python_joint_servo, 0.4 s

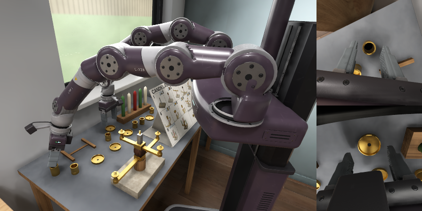R joints 2 72 19 55 0 33 17, 550 -207 60, 0 0 -100, -32 -95 0, 68. L joints -11 91 -9 55 -27 31 -116, 648 129 77, 29 18 -94, 52 -85 0, 45. Torso joints 816. Base. Camera 216 614 582, 8 -89 -44, -99 -12 5
right.servo_j([0.037, 1.251, 0.338, 0.965, -0.002, 0.584, 0.293])
right.gripper.move(0.068)
left.servo_j([-0.189, 1.587, -0.151, 0.958, -0.472, 0.533, -2.022])
left.gripper.move(0.045)
torso.move(0.816)
base.move(0.000, 0.000, 0.000)

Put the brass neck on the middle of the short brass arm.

left.servo_j([-0.191, 1.675, -0.160, 0.858, -0.456, 0.553, -2.038])
base.move(0.000, 0.000, 0.001)
